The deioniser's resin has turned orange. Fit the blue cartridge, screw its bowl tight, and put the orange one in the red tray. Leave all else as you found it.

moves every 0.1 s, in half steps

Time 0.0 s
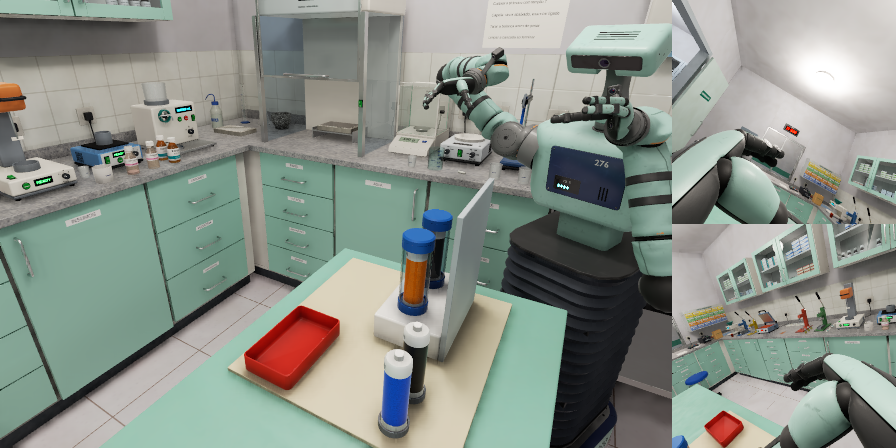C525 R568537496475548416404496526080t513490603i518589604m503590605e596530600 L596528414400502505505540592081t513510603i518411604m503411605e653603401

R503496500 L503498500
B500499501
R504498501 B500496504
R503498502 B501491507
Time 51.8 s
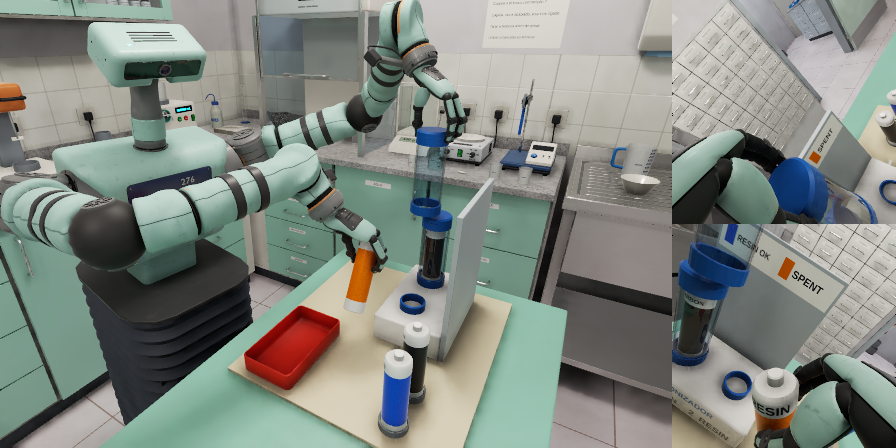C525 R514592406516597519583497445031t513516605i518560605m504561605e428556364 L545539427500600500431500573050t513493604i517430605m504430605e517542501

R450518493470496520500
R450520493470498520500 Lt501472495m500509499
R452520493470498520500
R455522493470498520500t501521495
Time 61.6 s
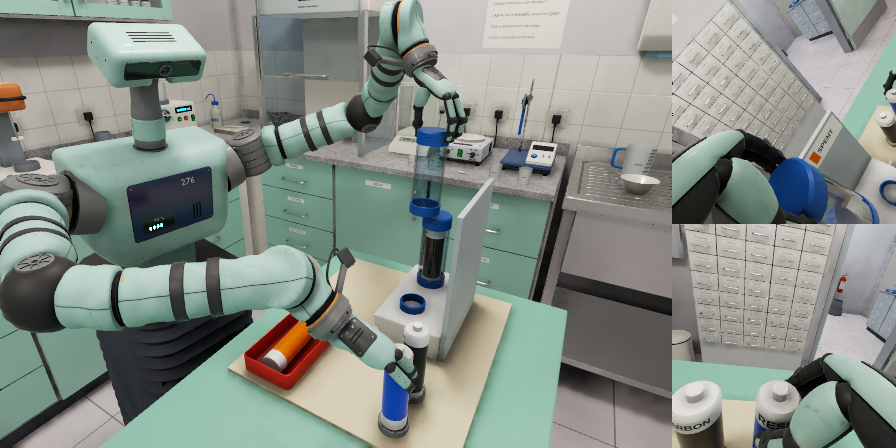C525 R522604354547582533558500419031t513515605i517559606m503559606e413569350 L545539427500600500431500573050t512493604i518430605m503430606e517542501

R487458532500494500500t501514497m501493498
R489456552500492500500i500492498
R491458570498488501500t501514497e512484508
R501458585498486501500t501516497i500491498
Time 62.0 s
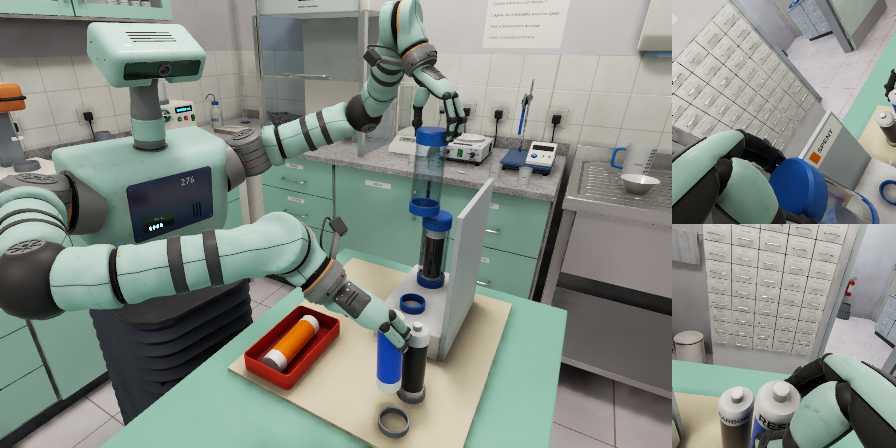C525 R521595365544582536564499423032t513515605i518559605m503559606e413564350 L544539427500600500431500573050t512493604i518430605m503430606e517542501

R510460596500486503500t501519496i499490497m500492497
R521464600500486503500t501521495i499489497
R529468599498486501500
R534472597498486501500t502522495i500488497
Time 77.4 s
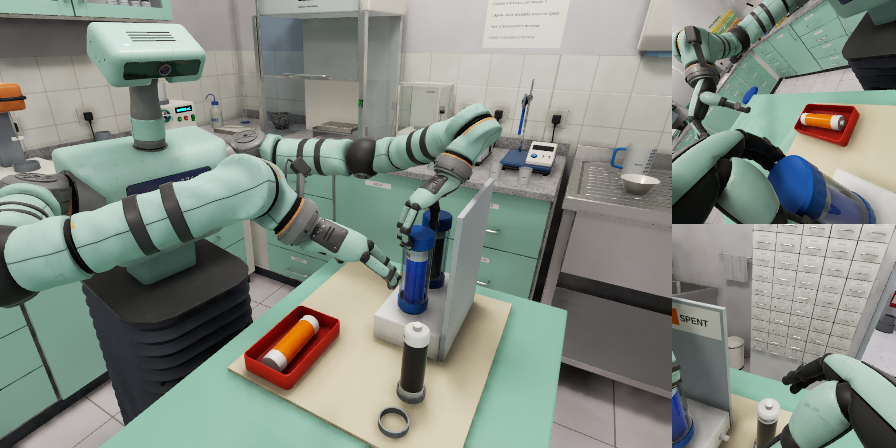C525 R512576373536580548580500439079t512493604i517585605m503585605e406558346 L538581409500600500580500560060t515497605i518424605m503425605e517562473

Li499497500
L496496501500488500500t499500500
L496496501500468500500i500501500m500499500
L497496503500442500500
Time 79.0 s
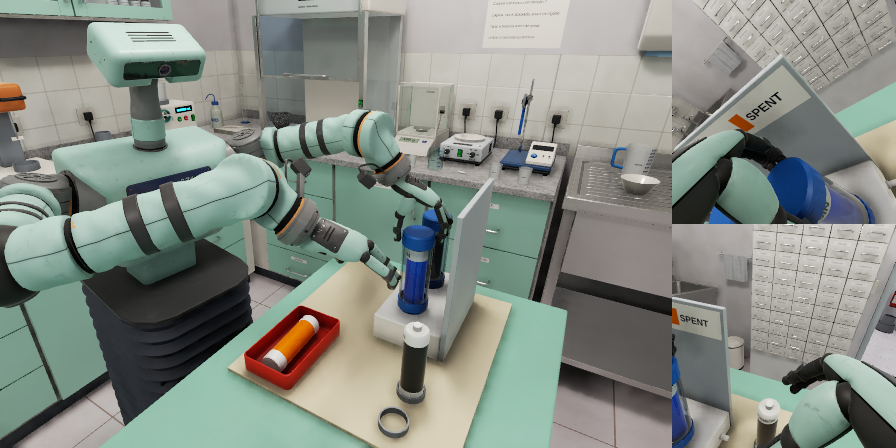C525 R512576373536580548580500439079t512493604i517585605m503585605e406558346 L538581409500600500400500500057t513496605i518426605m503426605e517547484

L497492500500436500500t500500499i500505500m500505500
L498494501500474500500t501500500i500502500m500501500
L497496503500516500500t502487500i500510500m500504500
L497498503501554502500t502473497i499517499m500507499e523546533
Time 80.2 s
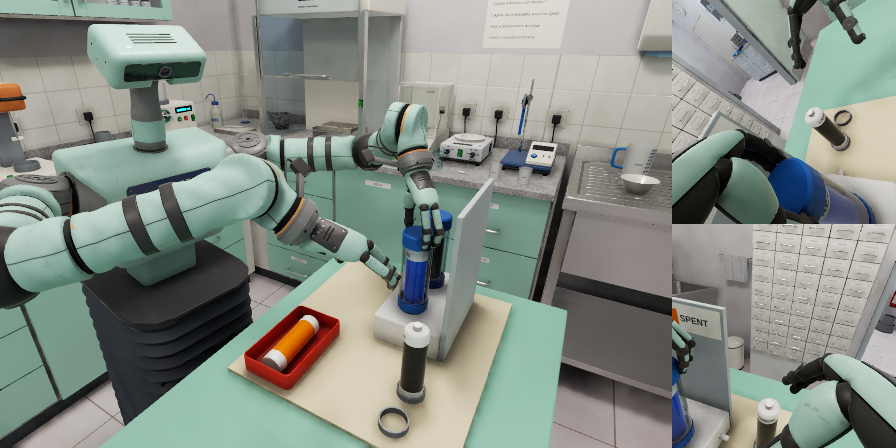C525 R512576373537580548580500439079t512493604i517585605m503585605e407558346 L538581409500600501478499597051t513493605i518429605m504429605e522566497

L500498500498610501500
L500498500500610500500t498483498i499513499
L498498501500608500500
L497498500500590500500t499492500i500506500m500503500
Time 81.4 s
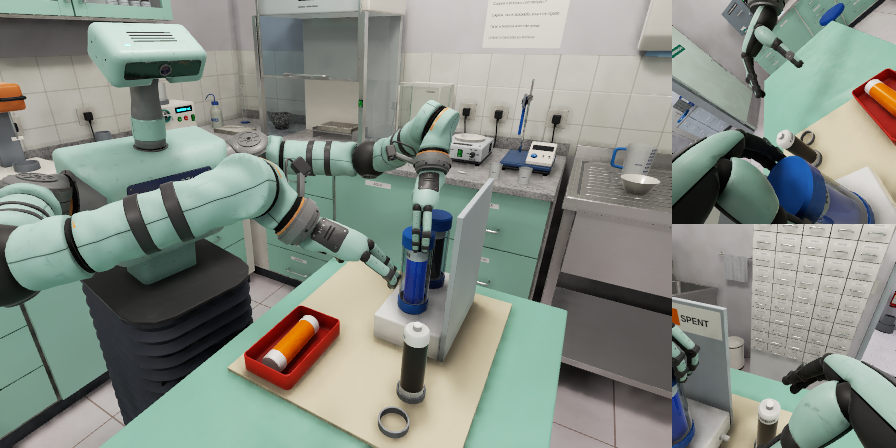C525 R512576373536580548580500439079t512493604i517585605m503585605e406558346 L538581409500600501508499600064t513499605i518422605m503422605e521568494

L496496498497392500500
L497496497499392498500
L497496500500392500500e496460480
L497496500498392501500
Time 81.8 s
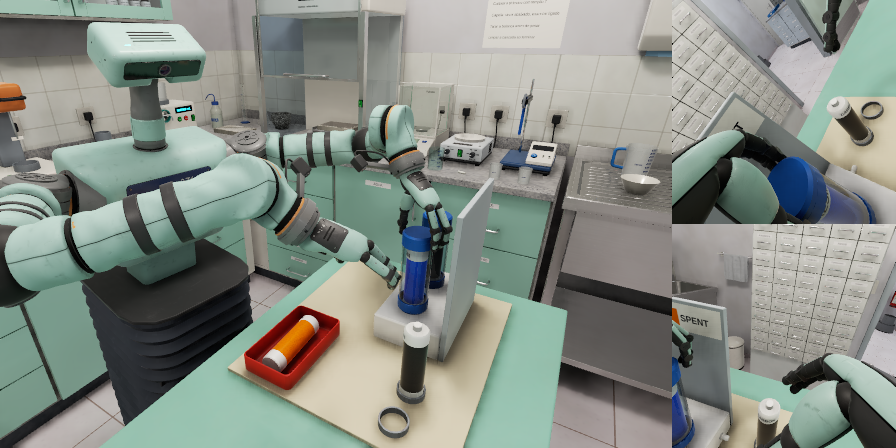C525 R512576373536580548580500439079t512493604i517585605m503585605e406558346 L538581409500600501432499573066t513500605i518422605m503422605e521560497

L497496500500390500500m500501500
L497496500500390500500t500494500i500506500m500505500
L497494500500394500500t500490500i500510500
L497494500502410499500t500496500i500504500m500505500
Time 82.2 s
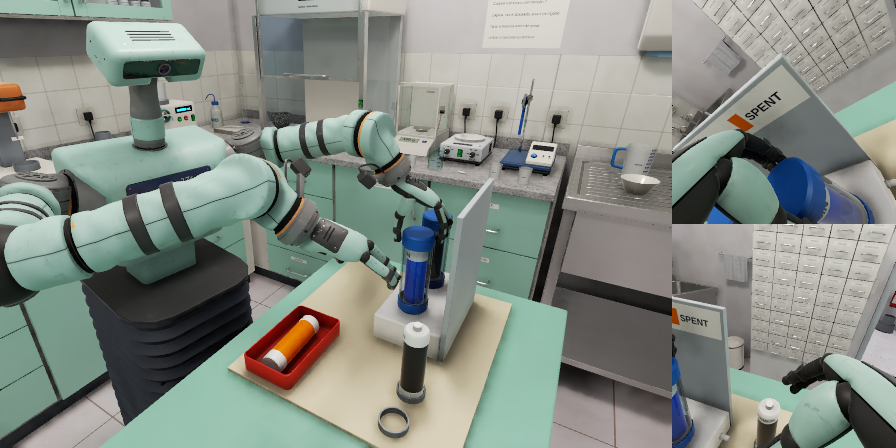C525 R512576373536580548580500439079t512493604i517585605m503585605e406558346 L538581409499600499400499500057t513495605i518427605m503425605e517547484

L497494503502434499500i500504500m500505500
L497494503502474499500i500501500m501500500
L497496503500516500500t501486499i500509499m500503499
R498496504 L497498503500556500500t502473496i499516498m500507498
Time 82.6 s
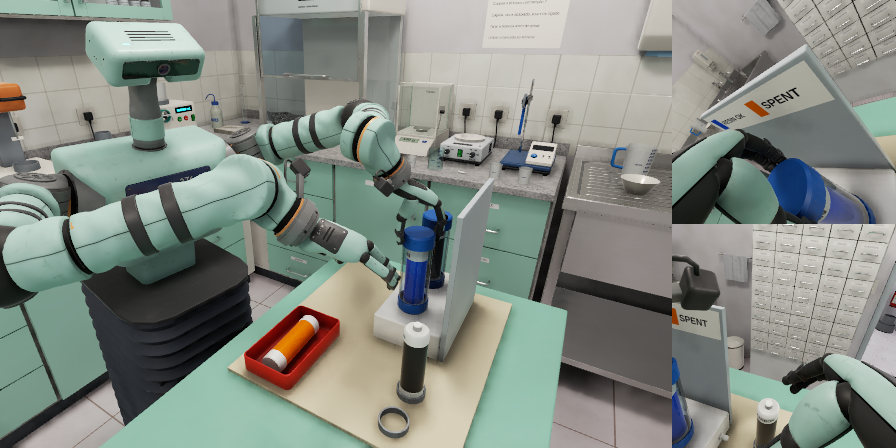C525 R512576373536580548580500439079t512493604i517585605m503585605e406558346 L538581408500600500403500475055t512495605i518428605m504427605e515542479

L497498503500586500500t502466493i499522497m500511498
L497498503500602500500t502470494i500521497m500510499
L498498501498608501500t501471494i500522497m500511499e522576560
L498498501498610501500t501475496i500519498m501510499
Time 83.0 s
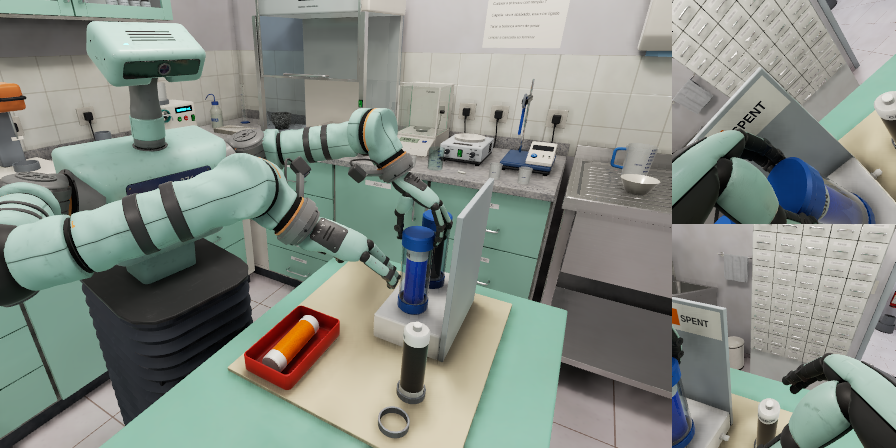C525 R512576373537580548580500439079t512493604i517585605m503585605e406558346 L538581409499600500413499549050t513492605i518429605m503429605e520556493

L498498501500610500500t501479497i499516498m501508499
L498498501500608500500t500482498i499513499m501506499
L498498501498608501500t500485498i500511499m500505499
L498498501498610501500t499487499i500510500
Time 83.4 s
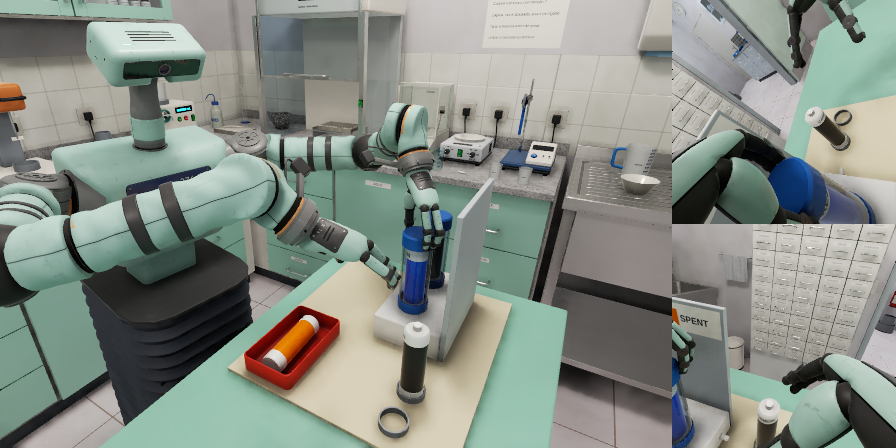C525 R512576373537580548580500439079t512493604i517585605m503585605e406558346 L538581409500600501478499597051t513493605i518429605m504429605e521566497

L498498501500610500500t499488499i500509500m500504500
L497498500501608502500t498487499i499511499m500505500
L497498500501606502500t499483498i499514498m500506499
L497498500500590500500t499492500i500507500m500503500
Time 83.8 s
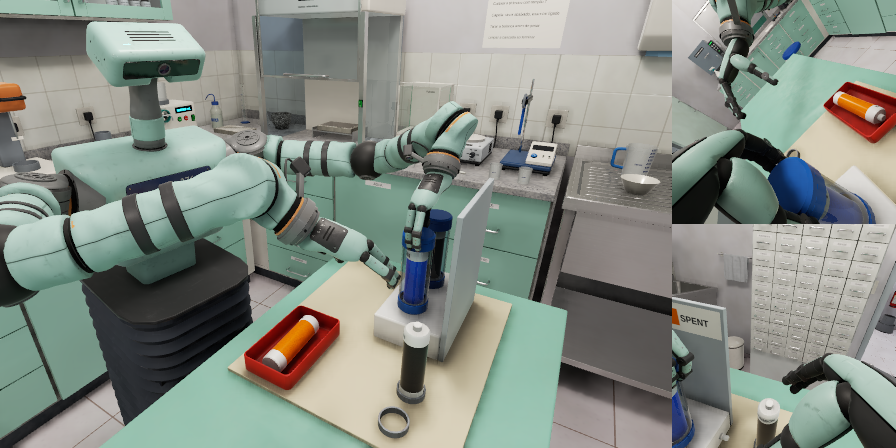C525 R512576373537580548580500439079t512493604i517585605m503585605e406558346 L538581409500600500556500583051t514493605i518429605m503429605e520567483

L497498500500566500500t500501500i500499500m500500499
L498496501500528500500m500499500
L497496503501484502500t499501500i500498500m500498500
L497498503503444500500t499502500i500498500m500497500
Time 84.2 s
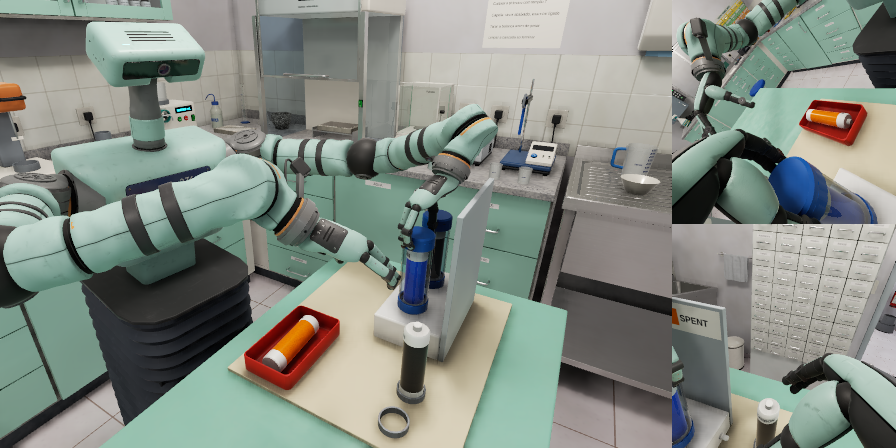C525 R512576373536580548580500439079t512493604i517585605m503585605e406558346 L538581408500600500575500566055t514495605i518427605m503428605e518564477

L497498503502414499500t500503500i500496500m500496500e518534568
L497496503499400498500t500505500i500495500m500495500
L496496501497394500500i500497500
L496496501498392501500
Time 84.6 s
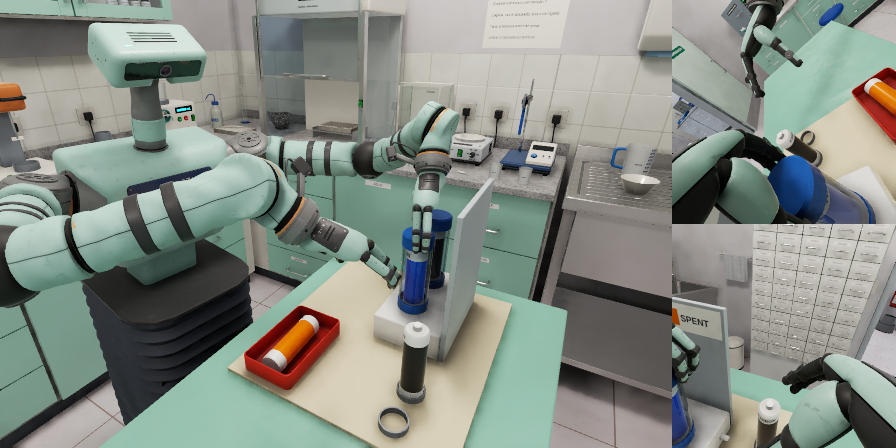C525 R512576373536580548580500439079t512493604i517585605m503585605e406558346 L538581409500600501509499600064t513499605i518422605m503423605e521568494

L496496501498392501500t500501500
L496496498500392500500
L497496500500390500500e496460480
L497496500498390501500
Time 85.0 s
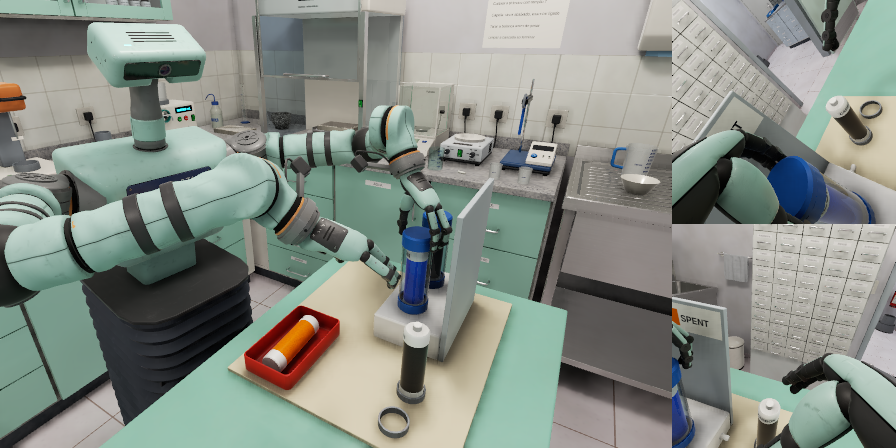C525 R512576373536580548580500439079t512493604i517585605m503585605e406558346 L538581409500600501432499573066t513500605i518422605m503422605e521560497

L496496498499390498500m500501500
L497496500502392499500t500494500i500505500m500505500
L497496500500394500500t500490500
L497494500500410500500t500496500i500505500m500505500
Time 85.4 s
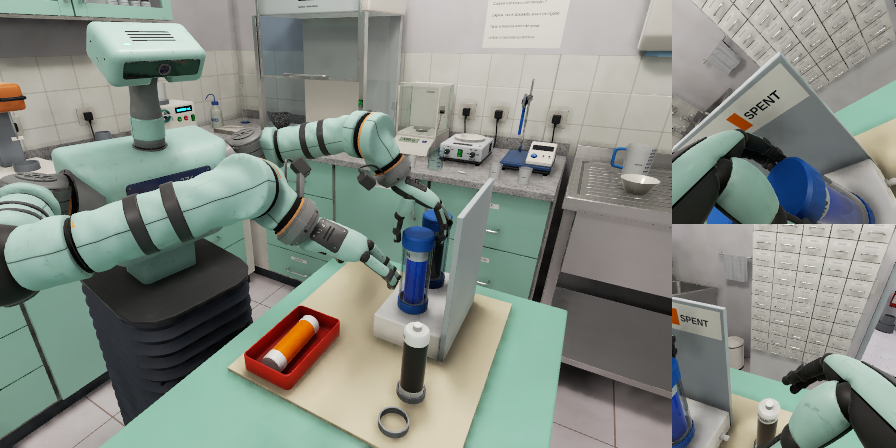C525 R512576373536580548580500439079t512493604i517585605m503585605e406558346 L538582409499600499400499500057t513496605i518426605m503426605e517547484

L498494501502436499500i500505500m500505500
L497494503502462499500i500501500m500501500
L497496503500484500500t501486500i499507500m500503500
L497496503t501474497i499515499m500507499
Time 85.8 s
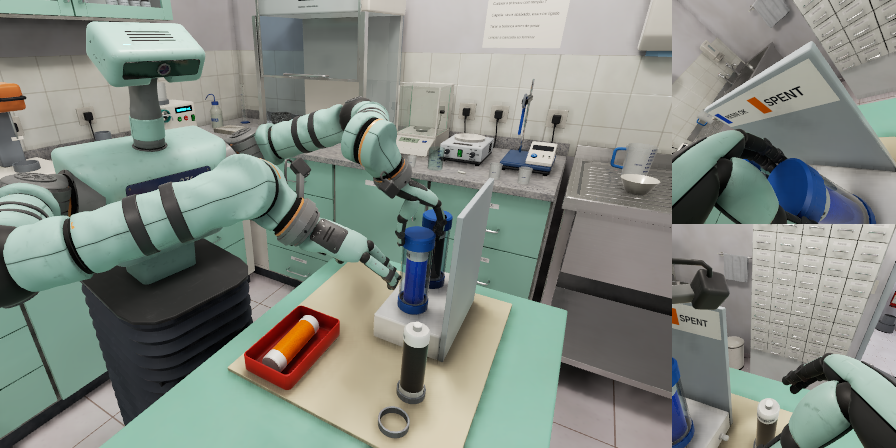C525 R512576373536580548580500439079t512493604i517585605m503585605e406558346 L538581408500600500405500468055t513495605i518428605m503428605e513541476

Lt502466493i499521497m500511498
Lt502468493
L497496503500512500500i499522497m500512498
L497496503500532500500t502471494i499520497m501511498
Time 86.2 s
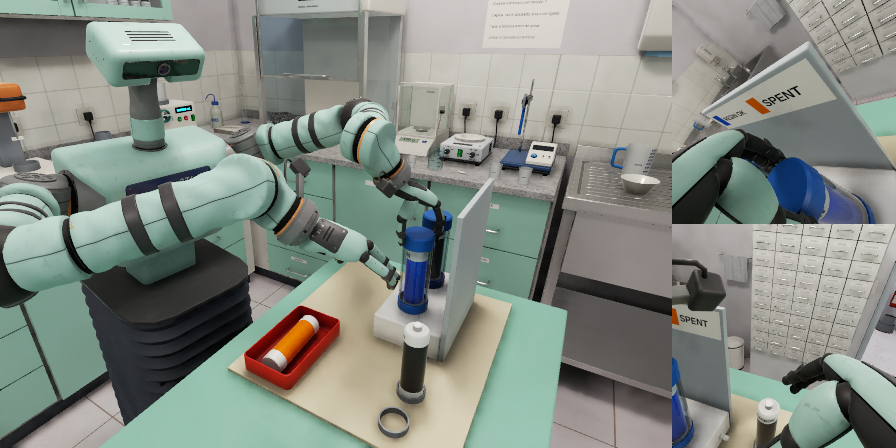C525 R512576373537580548580500439079t512493604i517585605m503585605e406558346 L538581408500600500403500475050t513492605i518429606m503429605e514541477

L497498503500558500500t502474495i499518498m501510499
L497498503500586500500t501478497i500515499m501508499
L498498501500602500500t501482498i500513499m501506499e530578566
L498498501498606501500t500485498i500511499
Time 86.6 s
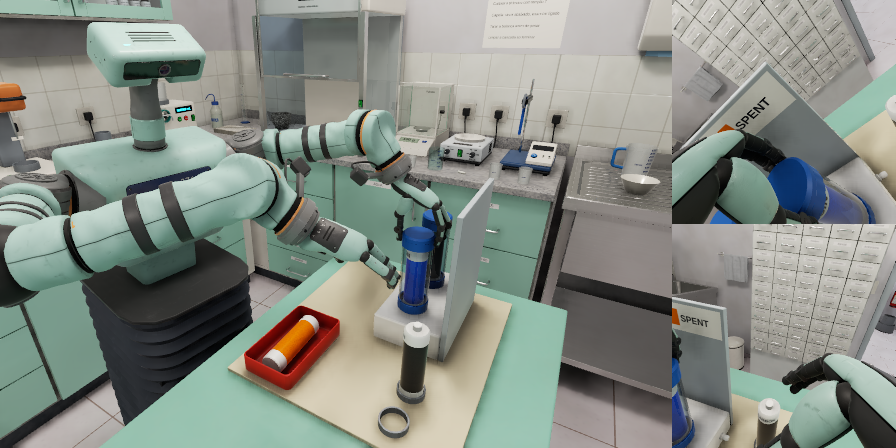C525 R512576373537580548580500439079t512493604i517585605m503585605e406558346 L538581409500600500405500530051t513492605i518428606m503429605e519553489

L498498501498608501500t500487498i499510499
L498498501500610500500m500506499
L498498501500610500500t500481498i499513499m500507499
L498496501498610501500
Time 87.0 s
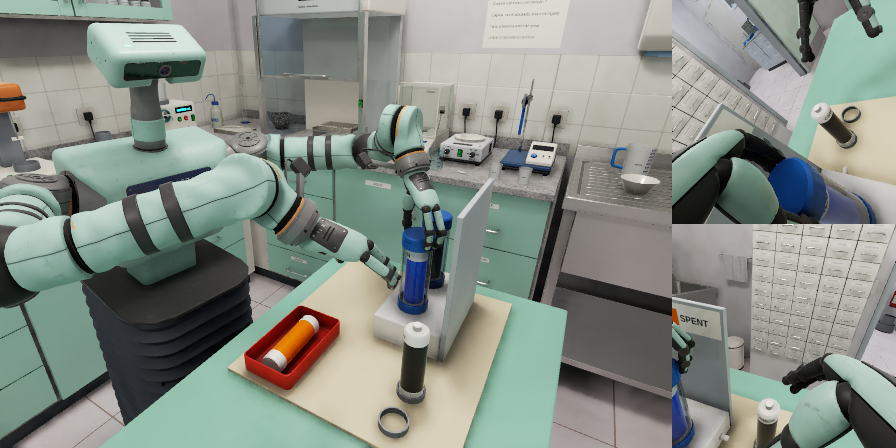C525 R512576373537580548580500439079t512493604i517585605m503585605e406558346 L538581409500600501468499595051t514493604i518429605m503429605e521565498

L498496501498608501500m500506499
L497498500500608500500
L497498500501610502500
L497496500501608502500t498483498i500512499
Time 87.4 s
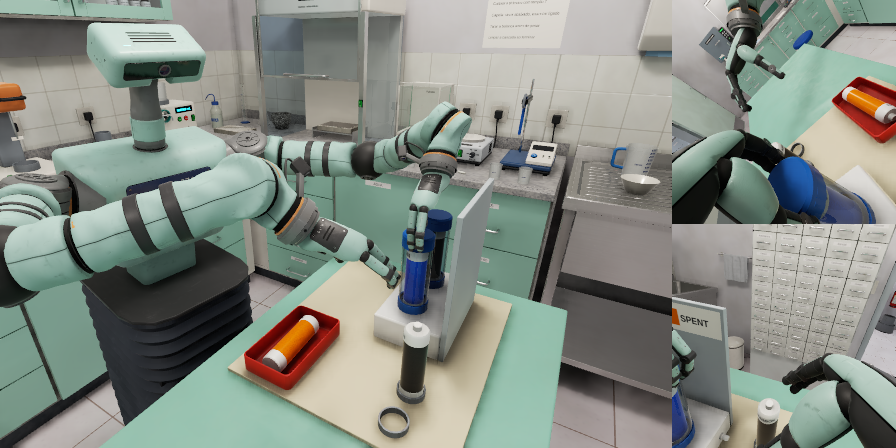C525 R512576373537580548580500439079t512493604i517585605m503585605e406558346 L538582409500600500539500592051t514492605i518428605m503429605e521568488

L497496500500590500500t499492500i500506500m500503500
L496496501500564500500t500501500i500501500m500501500
L496496501500526500500t500501500i500499500m500499500
L496496501501486502500t500501500i500499500m500498500
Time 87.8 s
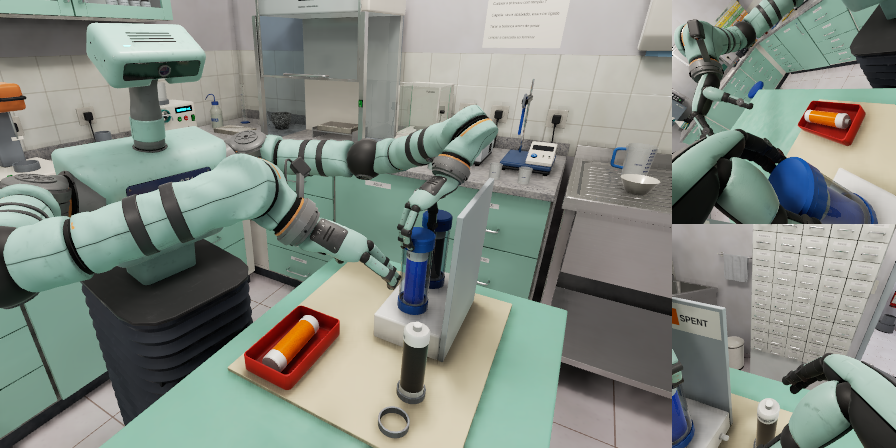C525 R512576373536580548580500439079t512493604i517585605m503585605e407558346 L538582408500600500575500566055t515495605i518427605m503428605e518564476

L497498503503446500500t499501500i500498500m500497500
L497498503502414499500t500503500i500497500m500496500e517530570
L497496503500398500500t500506500i500495500m500495500
L496496501498392501500t499504500
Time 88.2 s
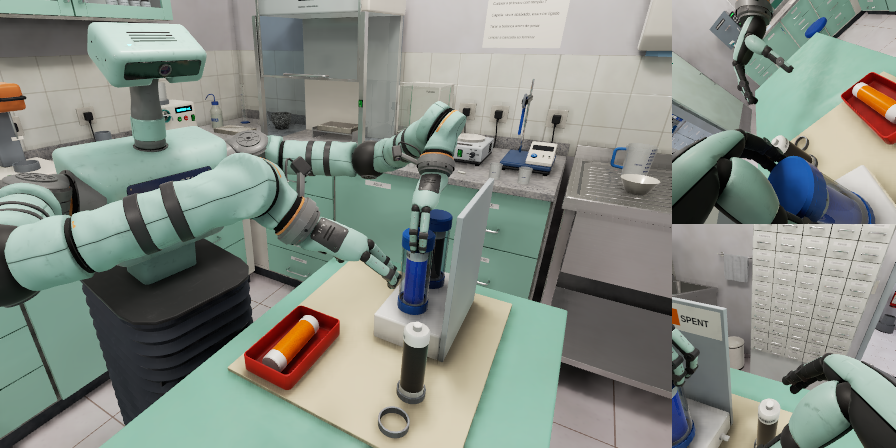C525 R512576373536580548580500439079t512493604i517585605m503585605e406558346 L538582409500600501519499598063t514499605i518423605m503424605e521568490

L496496501497392500500e504494551
L497496500499392498500
L496498498500392500500
L496496498498392501500
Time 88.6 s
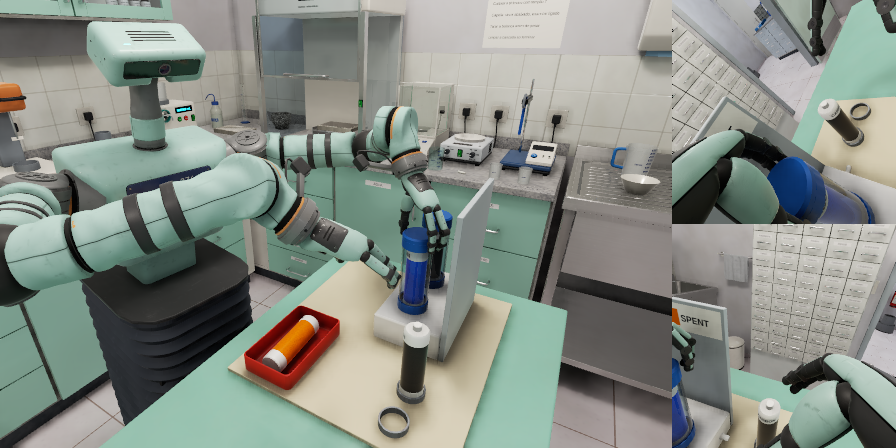C525 R512576373536580548580500439079t512493604i517585605m503585605e406558346 L538582409500600501440499580065t513500605i518422605m503422605e521563498

L497496500498390501500
L497496500500390500500m501501500
L497494500502392499500t499494500i499506500m501505500
L497494500502394499500t500490500i499510500
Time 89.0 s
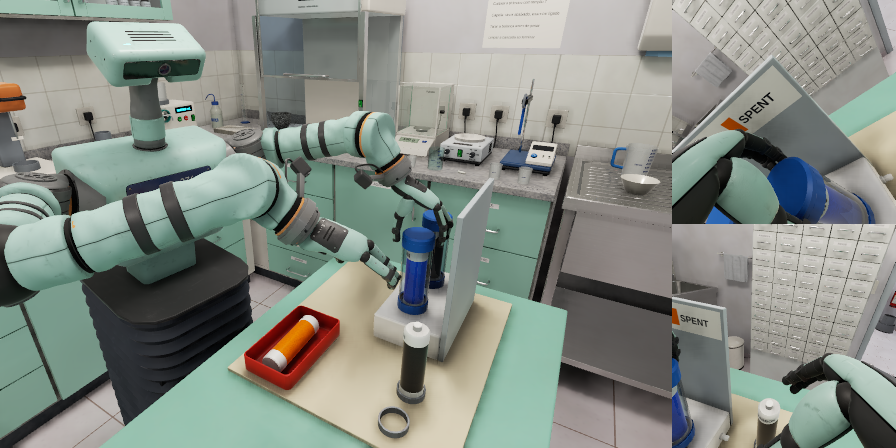C525 R512576373536580548580500439079t512493604i517585605m503585605e406558346 L538582409499600500401499510060t513497605i518425606m504425605e519550488

L497494500499410498500t500496500i500504500m500505500
L496494501499434498500i500504500m500505500
L497494503500472500500t501494500i500504500m500502500
L497496503501514502500t502480498i499513499m500505499
